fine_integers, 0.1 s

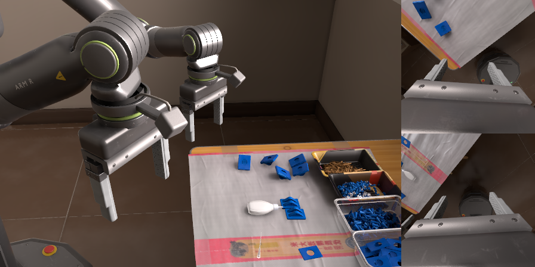R 600 66 988, 1 5 -100, 7 -100 -5, 93. L 420 421 851, 3 0 -100, 0 -100 0, 90. Camera 957 -207 1360, -56 63 -54, 75 66 0
60006,6606,98798,-30932,-1015,-210,9302,41953,42058,85126,31407,-13,467,9014

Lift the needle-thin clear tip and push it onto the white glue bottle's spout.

60678,7057,98385,-29999,-2563,-646,5302,46054,39947,84806,31345,-14,1219,5014
